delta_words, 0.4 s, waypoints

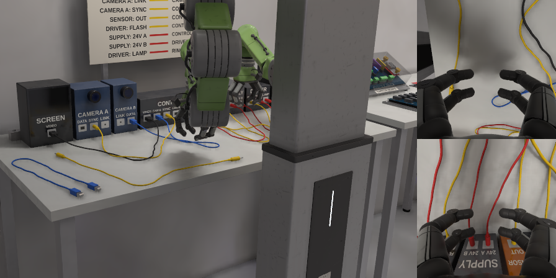R 149 491 1977, 0 100 1, -84 1 -55, 40, tips 19 -28 131, 18 28 131, -18 28 130, -18 -29 131. L -29 489 1547, 0 100 1, -68 -1 73, 40, tips 19 28 131, 18 -28 131, -18 -29 131, -18 29 131. Base. Camera 551, 1 30 95, 100 -2 0

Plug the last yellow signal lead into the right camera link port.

R right 21 up 14 near 30 tipnear 1 tipleft 1 close 1t500500500i500500500m500500500r500500500 L right 69 down 10 near 31 cw 19 open 1t500500500i500500500m500500500r500500500
